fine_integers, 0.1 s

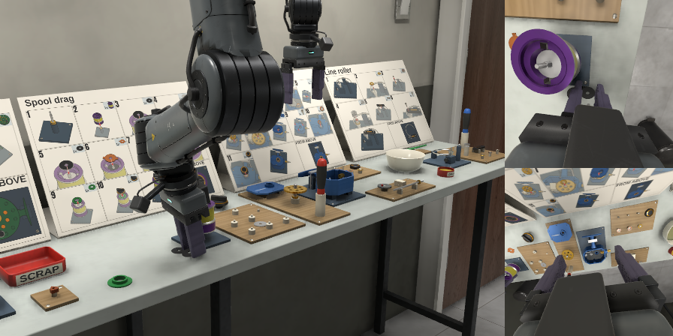R 380 -320 1033, 0 0 -100, 0 -100 0, 94. L 216 133 816, 3 -22 -97, -99 12 -6, 26. Camera -637 734 1254, 72 -64 -27, -66 -75 0
37953,-31996,103293,-31415,-1,10,9400,21585,13276,81632,19811,-22618,2856,2625

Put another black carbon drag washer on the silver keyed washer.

37931,-32004,103302,-31416,-1,12,9400,21477,13362,82533,19790,-22613,2821,2440
